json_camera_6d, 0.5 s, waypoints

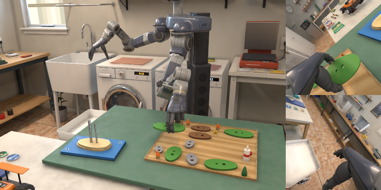R -301 -255 1922, 3 94 33, -98 10 -19, 96, tips 15 -12 123, 21 106 124, 4 106 125, -13 107 122, -28 104 102. L 138 138 1237, 8 95 30, 38 -30 87, 76, tips 14 0 124, 24 -91 126, 6 -90 125, -10 -42 56, -22 -41 51. Base. Camera 657, -3 -94 -33
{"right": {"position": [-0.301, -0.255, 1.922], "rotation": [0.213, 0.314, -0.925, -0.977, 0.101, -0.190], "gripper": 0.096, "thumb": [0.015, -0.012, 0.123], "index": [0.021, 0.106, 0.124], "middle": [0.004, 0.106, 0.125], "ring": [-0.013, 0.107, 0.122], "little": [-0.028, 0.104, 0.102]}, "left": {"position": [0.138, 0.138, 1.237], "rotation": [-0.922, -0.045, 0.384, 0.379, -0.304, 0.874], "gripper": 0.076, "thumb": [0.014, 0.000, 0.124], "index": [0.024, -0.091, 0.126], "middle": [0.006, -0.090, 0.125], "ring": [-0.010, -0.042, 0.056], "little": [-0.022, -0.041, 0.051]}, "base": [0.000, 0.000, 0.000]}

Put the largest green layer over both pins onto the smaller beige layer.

{"right": {"position": [-0.301, -0.255, 1.921], "rotation": [0.213, 0.313, -0.925, -0.976, 0.101, -0.191], "gripper": 0.096, "thumb": [0.015, -0.012, 0.123], "index": [0.021, 0.106, 0.124], "middle": [0.004, 0.106, 0.125], "ring": [-0.013, 0.107, 0.122], "little": [-0.028, 0.104, 0.102]}, "left": {"position": [0.001, 0.114, 1.234], "rotation": [-0.938, -0.039, 0.344, 0.338, -0.312, 0.888], "gripper": 0.061, "thumb": [0.015, -0.026, 0.124], "index": [0.023, -0.080, 0.126], "middle": [0.006, -0.078, 0.123], "ring": [-0.010, -0.043, 0.056], "little": [-0.022, -0.042, 0.050]}, "base": [0.000, 0.000, 0.000]}
